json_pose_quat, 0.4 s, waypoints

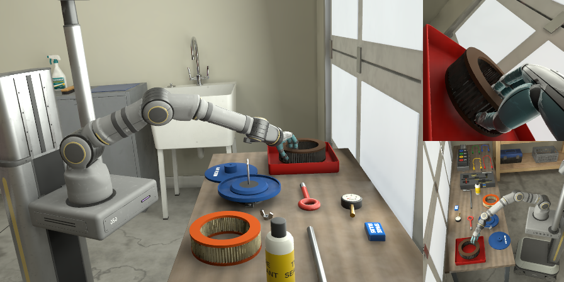R 551 451 54, 14 38 -91, 30 86 40, 22, tips 13 20 104, 17 54 105, 3 55 106. Base. Camera 941 -830 495, -46 85 -27, 89 45 -8
{"arm": {"position": [0.551, 0.451, 0.054], "rotation": [0.038, 0.166, 0.964, 0.203], "gripper": 0.022, "thumb": [0.013, 0.020, 0.104], "index": [0.017, 0.054, 0.105], "middle": [0.003, 0.055, 0.106]}, "base": [0.000, 0.000, 0.000]}

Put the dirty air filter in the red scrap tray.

{"arm": {"position": [0.550, 0.452, 0.038], "rotation": [0.035, 0.169, 0.964, 0.203], "gripper": 0.028, "thumb": [0.013, 0.017, 0.105], "index": [0.017, 0.058, 0.105], "middle": [0.003, 0.058, 0.106]}}
